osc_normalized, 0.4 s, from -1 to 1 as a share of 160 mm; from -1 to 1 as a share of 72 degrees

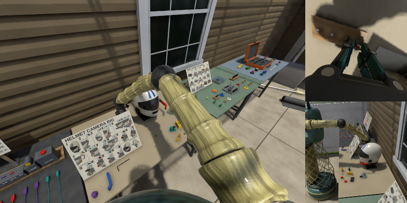R 869 46 874, 0 0 -100, -91 -41 0, 21. Base. Head -15 40. Camera 133 -22 1683, 74 -20 -64, -26 -97 0

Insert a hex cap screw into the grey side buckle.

[0.003, -0.003, -0.066, 0.000, 0.000, 0.000, 0.63, 0.000, 0.000, 0.000, 0.000, 0.000]
